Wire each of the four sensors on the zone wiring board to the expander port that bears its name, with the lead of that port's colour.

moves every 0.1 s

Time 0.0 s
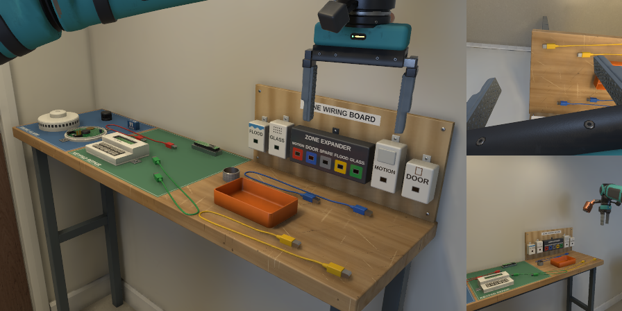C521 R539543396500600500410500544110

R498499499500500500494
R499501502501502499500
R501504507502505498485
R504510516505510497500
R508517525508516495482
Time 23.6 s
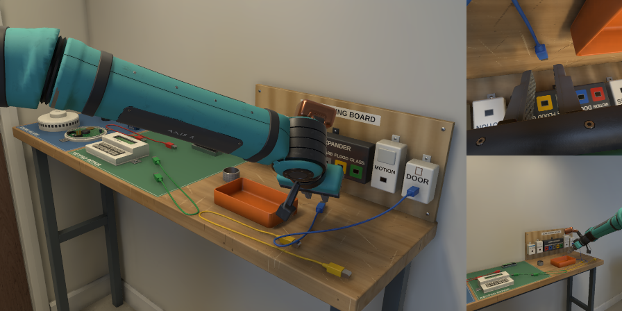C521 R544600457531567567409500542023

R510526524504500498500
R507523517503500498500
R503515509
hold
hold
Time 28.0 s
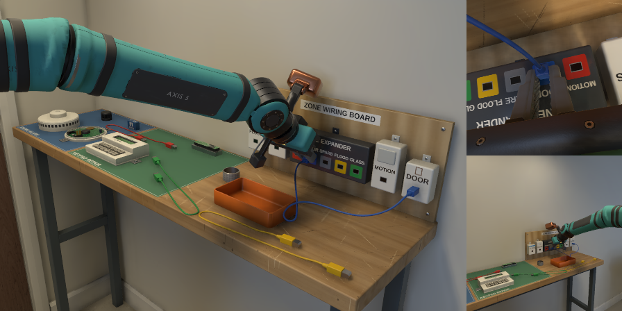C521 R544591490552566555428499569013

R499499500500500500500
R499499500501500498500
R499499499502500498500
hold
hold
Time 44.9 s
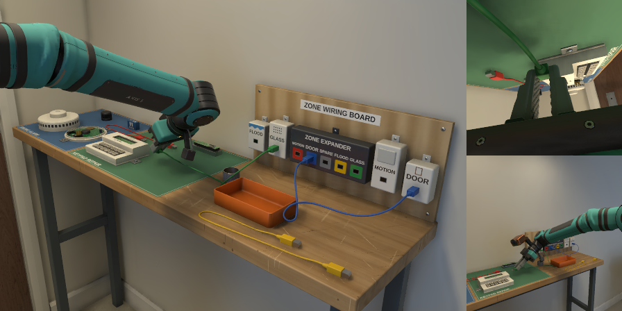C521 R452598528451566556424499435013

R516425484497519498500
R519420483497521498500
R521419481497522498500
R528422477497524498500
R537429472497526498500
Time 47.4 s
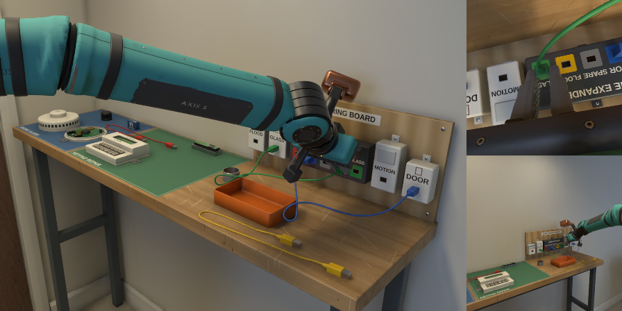C521 R558589465550565557426498567013

R515515509500503499500
hold
R502501502
hold
hold
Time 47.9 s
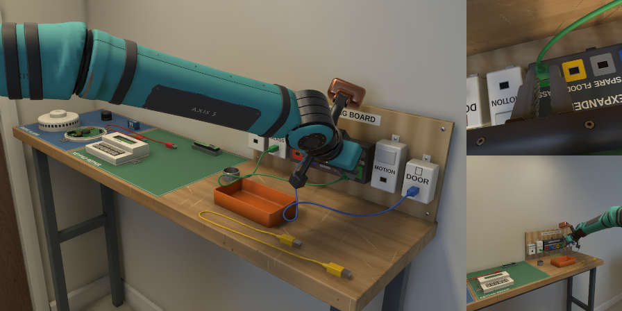C521 R561591467551565556427499568013

hold
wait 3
R500499501
R502499502499501499500
R503499504
R504499505
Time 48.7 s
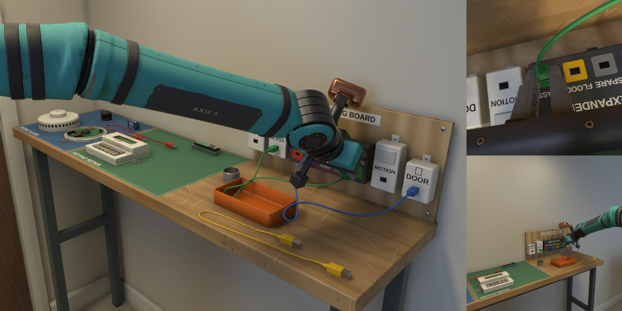C521 R562592467552565555427500569013

R504498505500500499500
R504498505
R504498505
R504499506
R505499506
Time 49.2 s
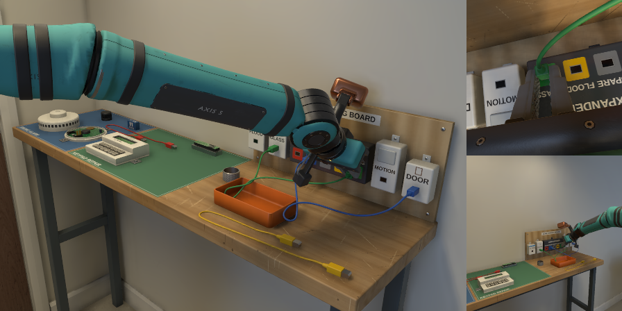C521 R564592469552565555427500569013

R505499506
R506499507
R506499508
R506499508
R508499509
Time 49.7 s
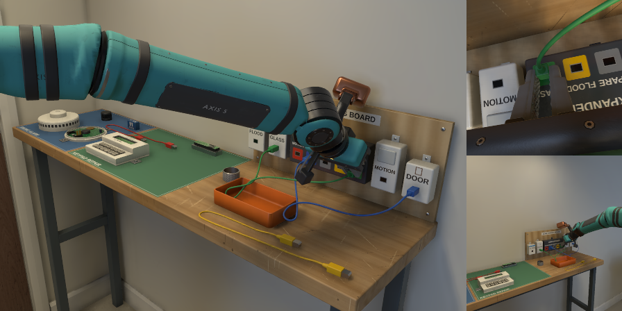C521 R565592470552566554428500569013

R509499510
R499499500500500499500
R499499500501500499500
hold
hold
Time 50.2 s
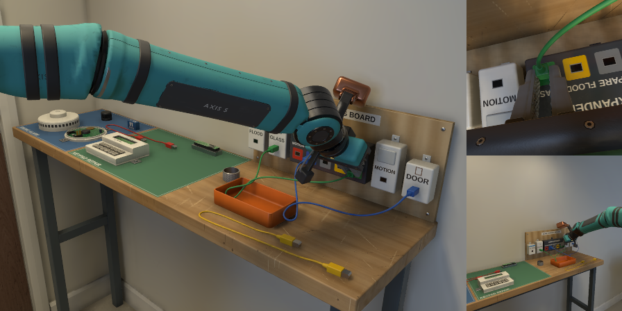C521 R565592470552566554428500569013

R499499501501500499500
hold
hold
R499499500501500499500
hold
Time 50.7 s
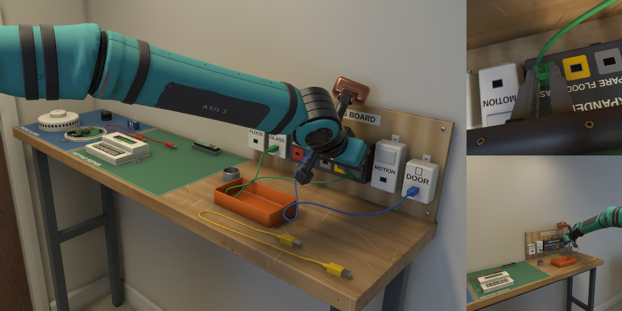C521 R565592470552566554428500569013

hold
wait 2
R498498499
hold
hold
R498498499500499500510
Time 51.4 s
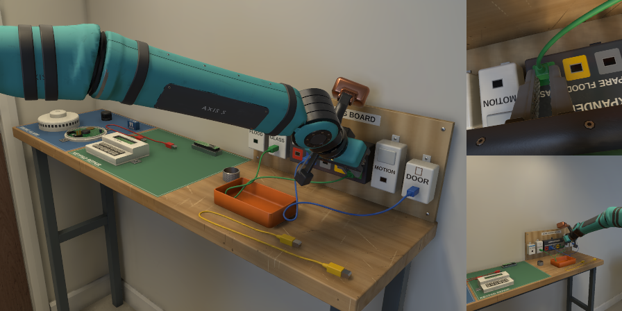C521 R565592470553565555428500569014

hold
R499498500
hold
R499499500
R498497498
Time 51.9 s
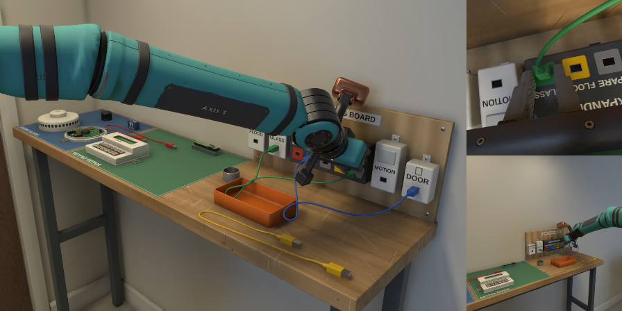C521 R565592470552565555427500569023

R495492496500501500500
R492485492500503501500
R485481487499508502500
R478479482497515504500
R472483478496521506500
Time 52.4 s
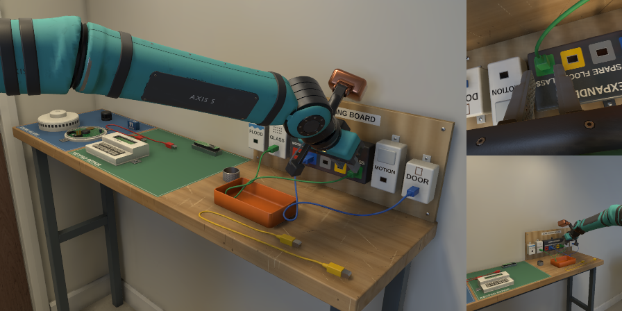C521 R560587467555567549434499575023

R468488475495526507500
R465493472495530507500
R463496470495532507500
R462499467496533506500
R460501465497534505500
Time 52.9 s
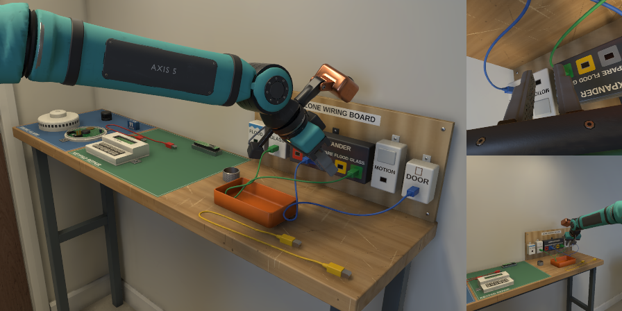C521 R547585456562575522467499594023

R460502464498534504500
R458503464498534504500
R458502464499534502500
R457503464499534500500
R458505466499534498500
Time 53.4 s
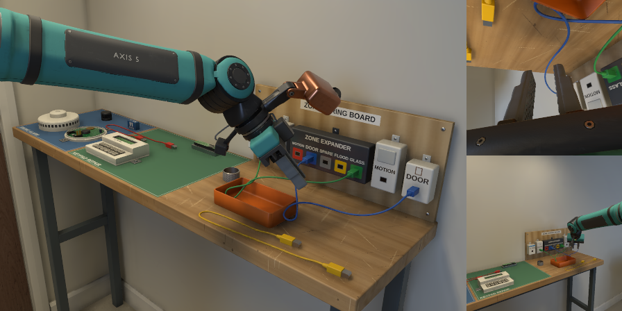C521 R531587443563578493511500599023

R458509468499534497500
R464517475499533498500
R470525483499530499500
R479529491499524500500
R487527497500518501500
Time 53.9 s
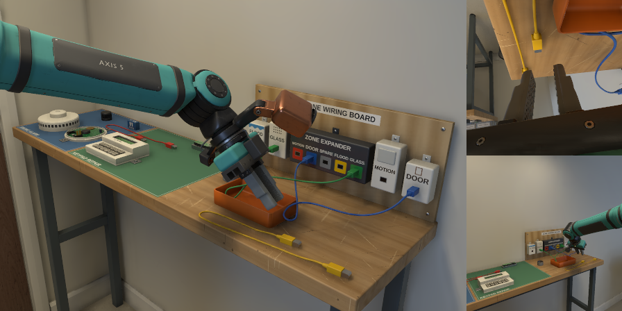C521 R520594435557576469548499588023

R492518499500511501500
hold
hold
hold
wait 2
R504504497499500500500
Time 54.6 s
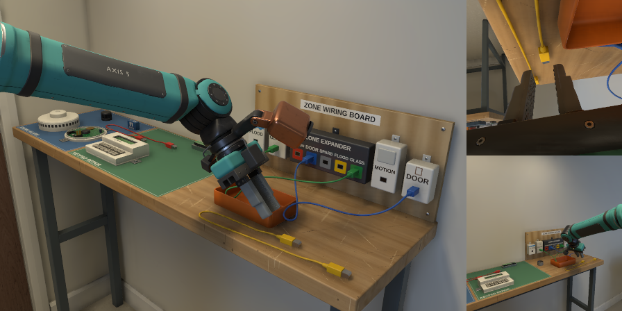C521 R518598435554576465554500584023

R509510494498500498500
R516519489498500497500
R520525487497500496500
R518525488
R513522491
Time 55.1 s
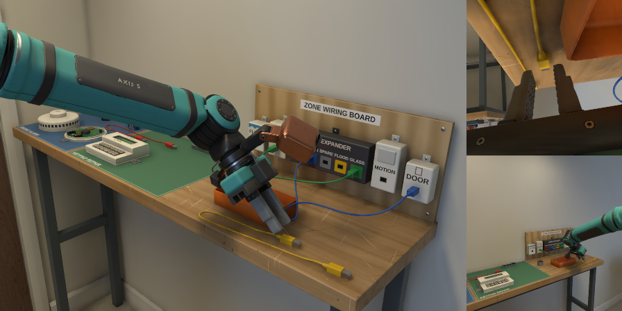C521 R524605432557574463554500584023

R507515494
hold
hold
R499500499500500499477
hold
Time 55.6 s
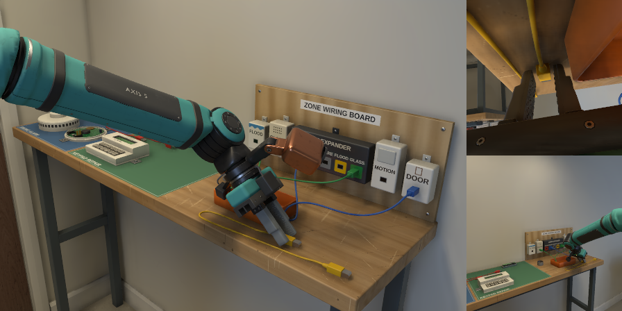C521 R526609431557573463554501584014

hold
R499499500
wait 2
R499492500500498501500
R500485501500494502500
R503475505501487502500
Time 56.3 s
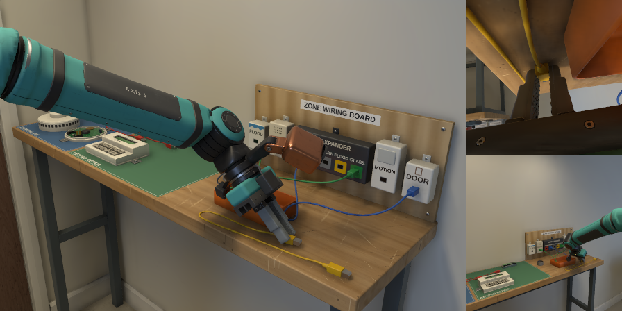C521 R526608431557573463553501585013

R506469510501481503500
R510464516502474504500
R512463519502470504500
R514461521502468504500
R514461522502467504500
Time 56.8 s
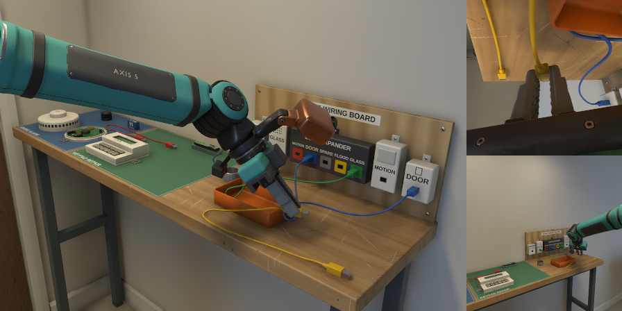C521 R530596436562577484523502597013

R516466526502466503500
R518472529502466501500
R520481534502466499500
R522489537503466498500
R524494540503466497500
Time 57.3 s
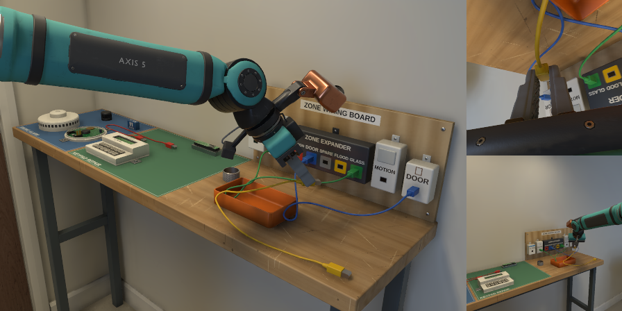C521 R537586448560579513479500598013

R524497541503466496500
R524499541503467496500
R524502542503468496500
R525508541503472496500
R526514540503477497500
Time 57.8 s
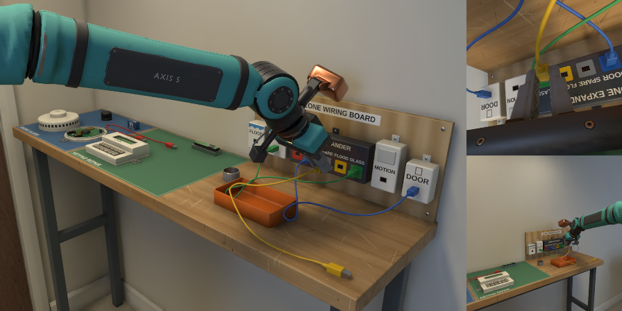C521 R547587463553575539440500580013

R523517534502483497500
R518515526502488498500
R510510516
hold
hold
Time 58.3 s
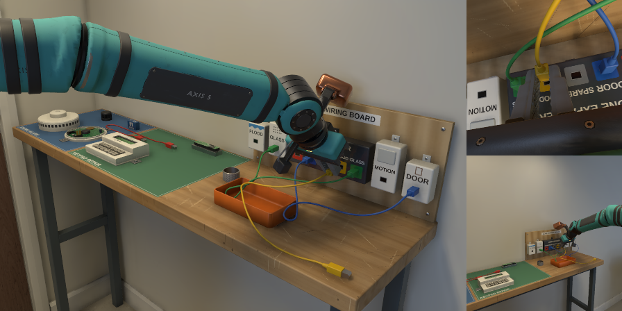C521 R554592473547573549428500570013

hold
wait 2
R501497501
R502497502499499499500
R503497504
R504498505
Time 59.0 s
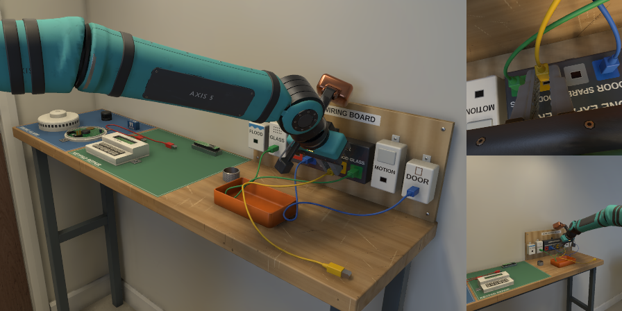C521 R555592474547573549428500569013

R504498505
R504498505
R504498505
R505499506
R506499507
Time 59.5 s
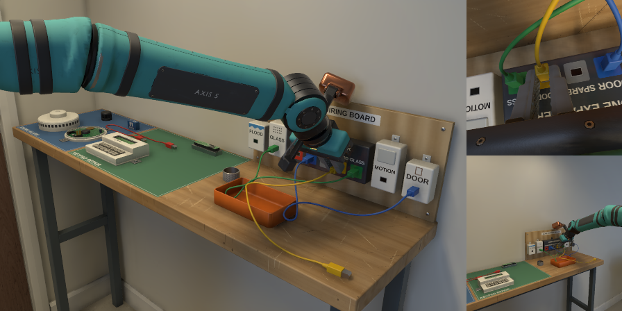C521 R557592476547574549427501569013

R506499507
R506499508501500499500
R507499509
R508499509
R508499509
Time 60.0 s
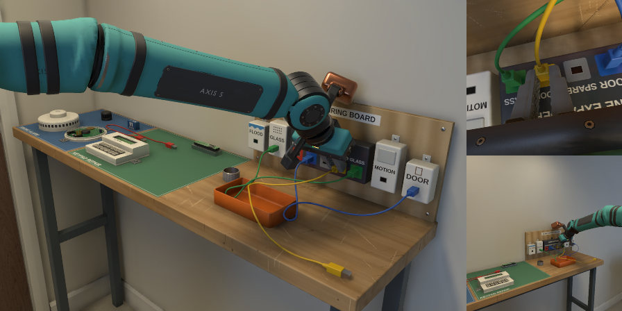C521 R558592477546574548427501569013

R510499511
R499499500501500499500
R499499499
hold
hold
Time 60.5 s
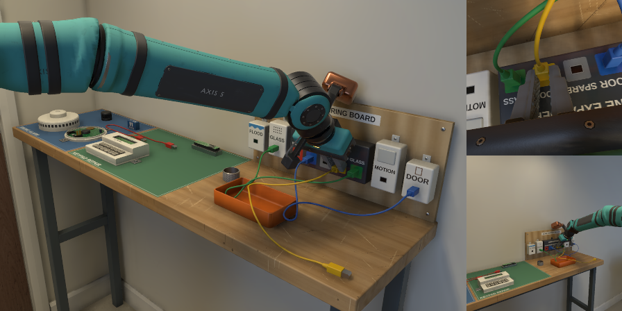C521 R558592477547574549427501569013

hold
hold
R498499499501500499500
R497499498
hold
hold
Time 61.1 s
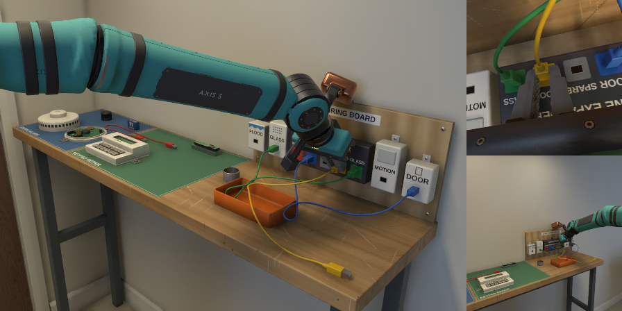C521 R558592477548573550427501569013

hold
R498499498499500500510
hold
R498498499
hold
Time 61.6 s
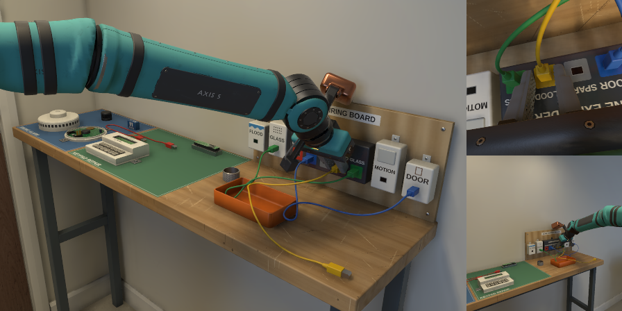C521 R558592477548573549427501569023

R499498500
R498497498
R496491496
R494484492500502500500
R490479482500509501500
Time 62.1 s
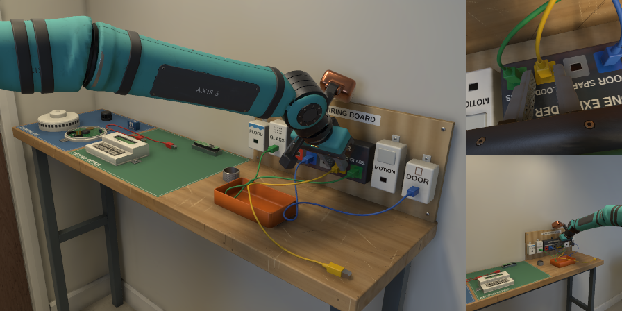C521 R557590476548573549428501570023

R487478471499517502500
R485483460498525503500
R484488453497530504500
R482494449497533503500
R481497446498535502500
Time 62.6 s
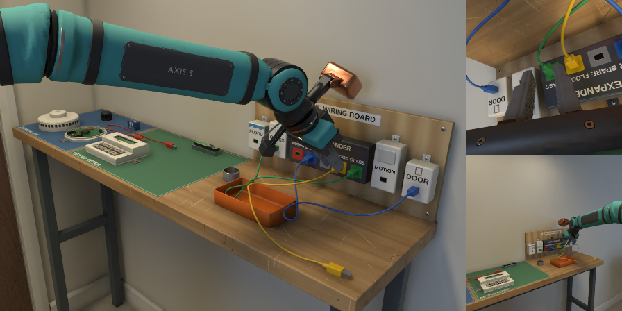C521 R551585460558577529455500589023

R478500444498535501500
R477501443499536501500
R475502443499536500500
R475502443499536499500
R475503443499536497500
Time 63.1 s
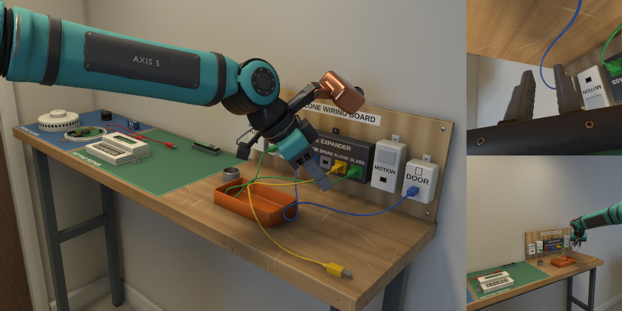C521 R543586439564577500500500600023

R475503444498535495500
R476505445498535494500
R477508447497535494500
R485516452497534494500
R493524460497531494500
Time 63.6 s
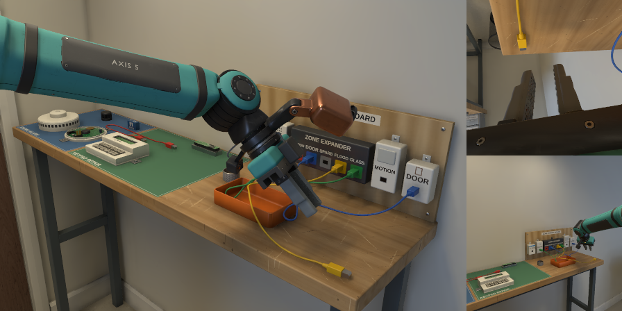C521 R535590419562572469544500590023

R500528470497525495500
R504526480497518496500
R503517489498511498500
R501509494
hold
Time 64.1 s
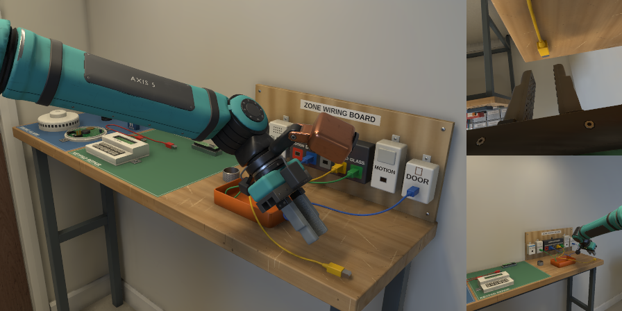C521 R536598413557569456561500579023

hold
hold
hold
R504503497499501499500
R509509493498501498500
R516518489497502496500
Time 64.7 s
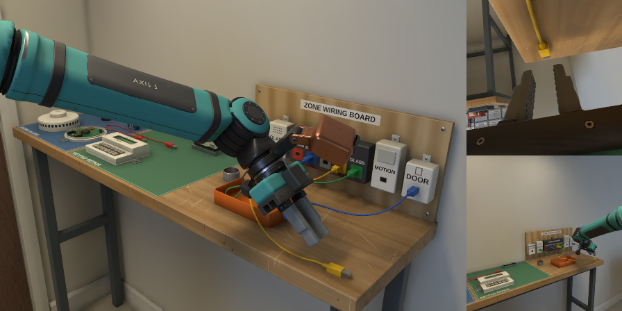C521 R537599412557568454562501579023

R519525486497502496500
R517525487498502496500
R513523490
R507514494
hold
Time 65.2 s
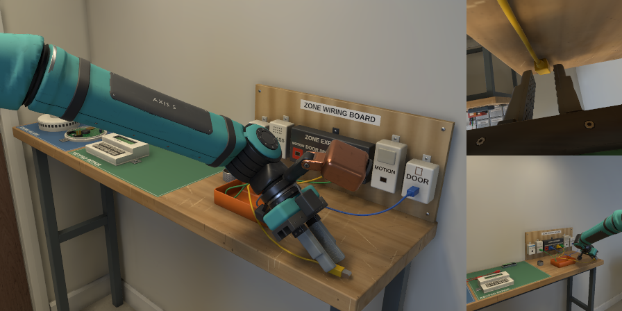C521 R543608408559565451564500577023

R500502499
R499500499500500500477
hold
hold
hold
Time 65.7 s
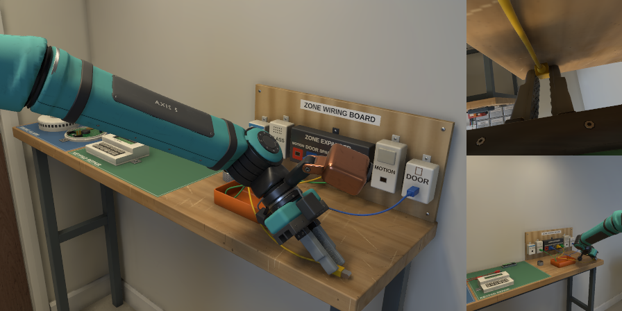C521 R543609408559565451564500577013

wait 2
R499491500500499500500
R499482502500497500500
R497466507500493501500
R495452514501488502500
R493438521501483502500
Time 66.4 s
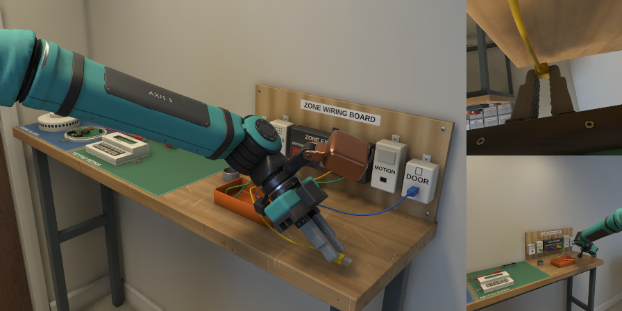C521 R543601409561565455559501581013

R491429527502480503500
R490425530502478503500
R489423532502477503500
R488424537502475503500
R485429543502474503500
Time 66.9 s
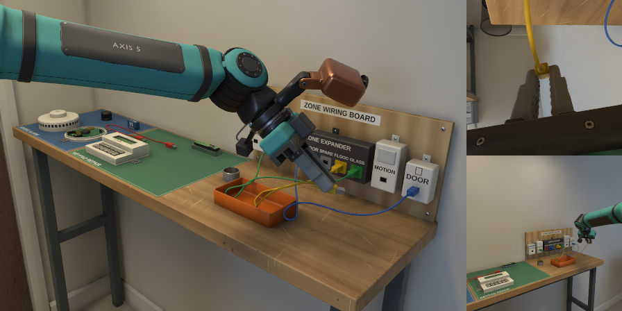C521 R540574421568569474534501594013

R481441555502472502500
R476455565502471501500
R473474574502471500500
R470490578501473500500
R469502581501474500500
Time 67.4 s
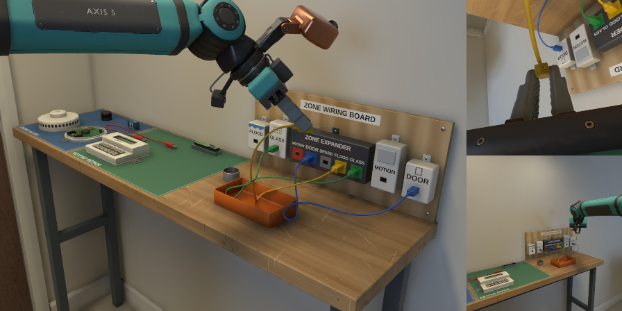C521 R532558445571571501498501600013

R469509581501475499500
R468513581501475499500
R468515581501475499500
R466520579502475499500
R466526577502475499500
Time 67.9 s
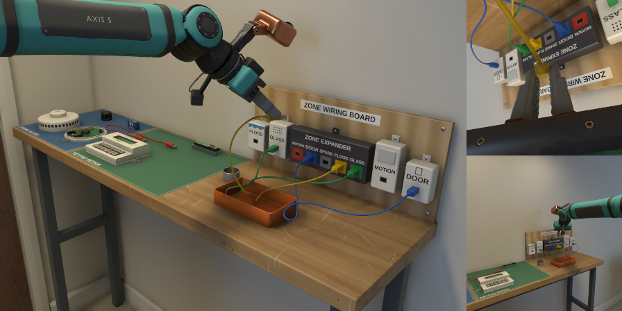C521 R521562476568570524466501594013

R465534573502474498500
R465542568502474498500
R467549560503475498500
R472554553503477498500
R484552547503481498500
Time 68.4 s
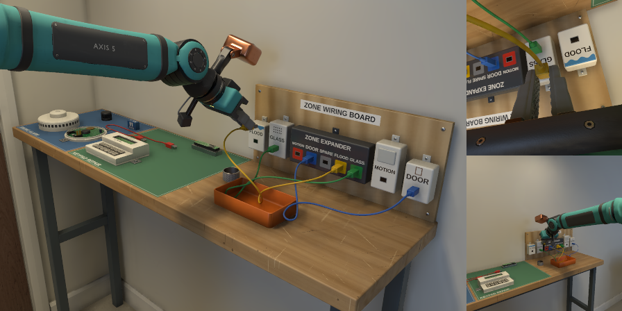C521 R509578502558567546438500578013

R497546541502486498500
R506535533502491499500
R509525525
R507513515501497500500
hold
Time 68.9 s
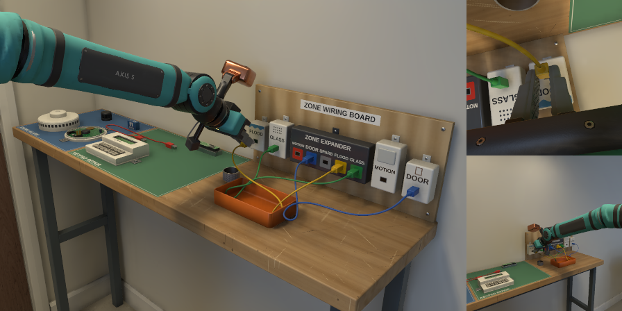C521 R510591515553565555428500569013

hold
hold
R499500500
hold
hold
hold
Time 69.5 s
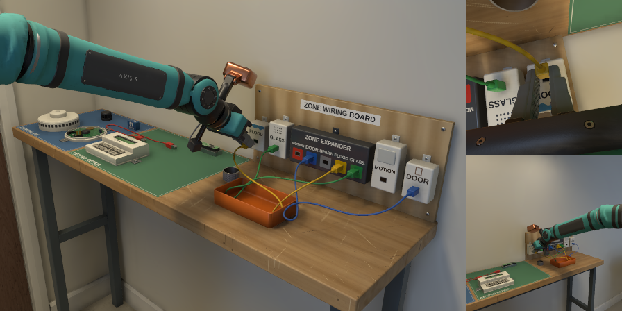C521 R511592515552565555427500569013

R500498500
R501497501
R503497503
R504498504
R504498505
R504499505
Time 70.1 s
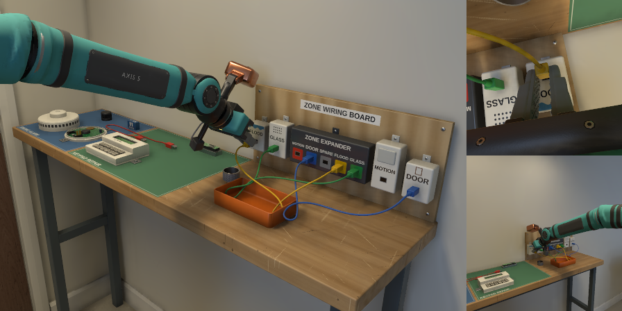C521 R512592517552565555427500569013

R504498505
R505499506
R505499506
R506499507
R506499507
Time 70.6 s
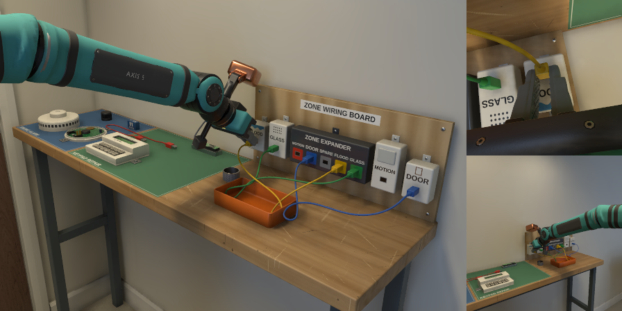C521 R513592518552565555427500569013

R507499508
R507499508
R507499508
R509499510
R510499512
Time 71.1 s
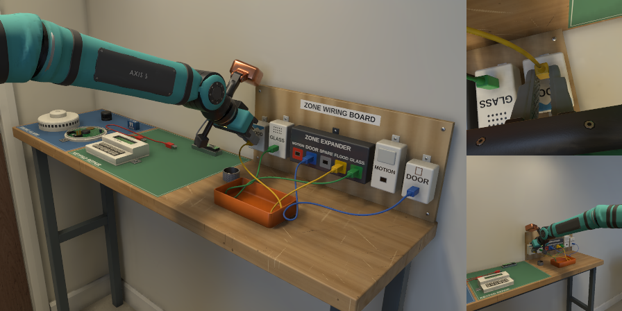C521 R514591519551566554428500569013

R500499500501500499500
hold
hold
hold
hold
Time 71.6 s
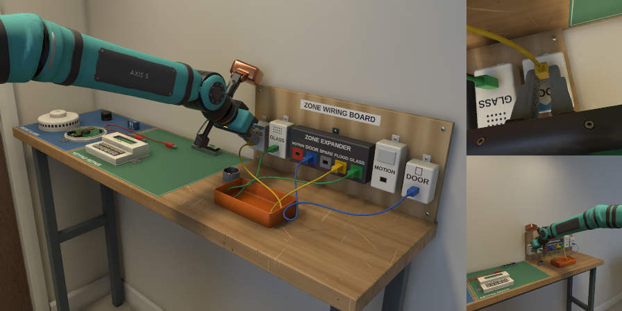C521 R514592519552566554428500569013

hold
R499499499501500499500
hold
R498499498
hold
hold
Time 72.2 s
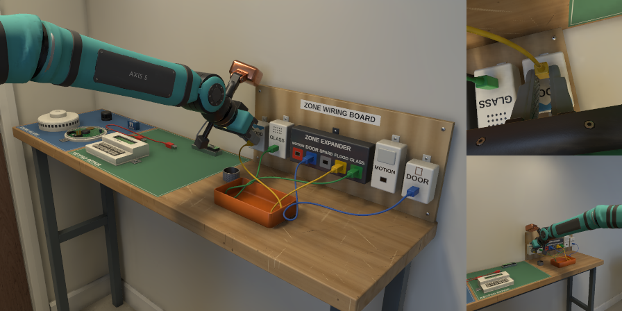C521 R514592519552565555428500569013

R499499499500500500510
hold
hold
hold
hold
R498497499
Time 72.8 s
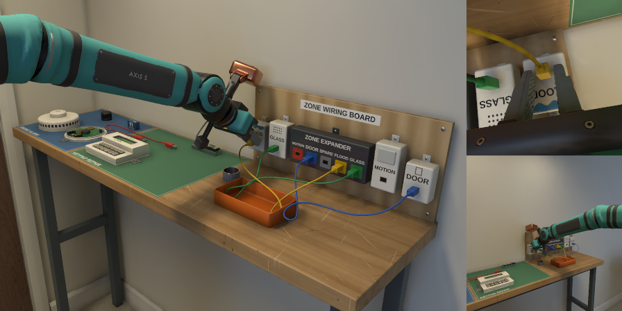C521 R514592519552565555428500569023

R496491496
R491484494500502501503
R479474494499507502500
R466467496498513502500
R453465503497520503500
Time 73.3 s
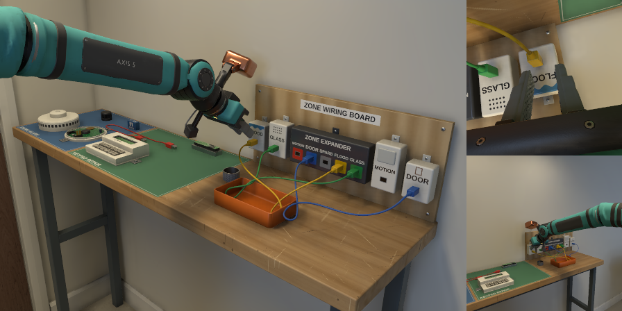C521 R508585518555567550433499574026

R444467510497525504500
R440475523497528504500
R438484534498530503500
R438492543498530503500
R438498548499530503500
